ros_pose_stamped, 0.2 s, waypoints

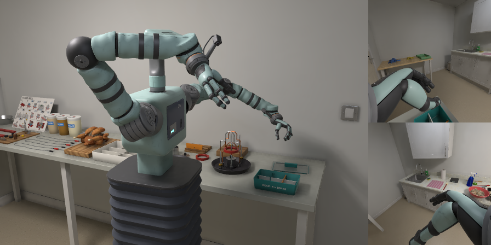R 373 -366 1485, 73 10 -67, 3 -99 -12, 81, tips 13 -10 103, 18 89 104, 3 90 105. L 464 447 1140, -9 -70 -71, -96 26 -14, 23, tips 13 -22 104, 18 -57 105, 3 -57 105. Base. Camera 556 -1194 1633, -34 91 -25, 94 34 -2
right_pose: {position: {x: 0.3734, y: -0.3660, z: 1.4846}, orientation: {x: -0.914, y: 0.011, z: -0.400, w: 0.062}}
right_gripper: {position: 0.0806}
right_thumb: {thumb_x: 0.0126, thumb_y: -0.0103, thumb_z: 0.1033}
right_index: {index_x: 0.0178, index_y: 0.0890, index_z: 0.1043}
right_middle: {middle_x: 0.0034, middle_y: 0.0896, middle_z: 0.1053}
left_pose: {position: {x: 0.4637, y: 0.4467, z: 1.1399}, orientation: {x: 0.540, y: -0.750, z: 0.280, w: 0.260}}
left_gripper: {position: 0.0226}
left_thumb: {thumb_x: 0.0130, thumb_y: -0.0218, thumb_z: 0.1043}
left_index: {index_x: 0.0178, index_y: -0.0574, index_z: 0.1051}
left_middle: {middle_x: 0.0034, middle_y: -0.0568, middle_z: 0.1051}
base: {forward: 0.0000, left: 0.0000, turn_left: 0.000}

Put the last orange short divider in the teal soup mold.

right_pose: {position: {x: 0.3620, y: -0.3638, z: 1.4886}, orientation: {x: -0.913, y: 0.010, z: -0.403, w: 0.060}}
left_pose: {position: {x: 0.4558, y: 0.4488, z: 1.1439}, orientation: {x: 0.539, y: -0.751, z: 0.283, w: 0.258}}
left_gripper: {position: 0.0232}
left_thumb: {thumb_x: 0.0129, thumb_y: -0.0223, thumb_z: 0.1040}
left_index: {index_x: 0.0179, index_y: -0.0577, index_z: 0.1054}
left_middle: {middle_x: 0.0035, middle_y: -0.0563, middle_z: 0.1046}
base: {forward: -0.1482, left: 0.0253, turn_left: 0.047}
